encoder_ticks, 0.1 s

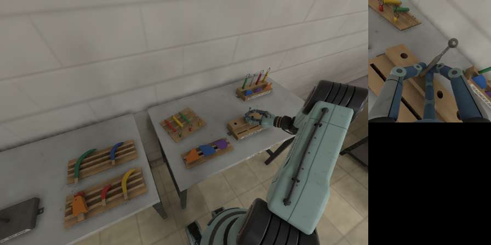R joints 63 59 87 83 75 -60, 425 -403 85, 83 39 -39, 44 -90 2, 6, tips 0 -16 147, 8 4 145, -7 4 146. Torso joints 274. Base. Camera 43 179 720, 59 -26 -76, -40 -91 0
2761,2714,3041,2997,2904,1370,6,0,-16,147,8,4,145,-7,4,146,274,0,0,2048

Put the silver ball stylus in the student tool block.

2755,2696,3048,2974,2865,1388,0,0,-10,144,6,1,144,-6,-1,144,274,0,0,2048
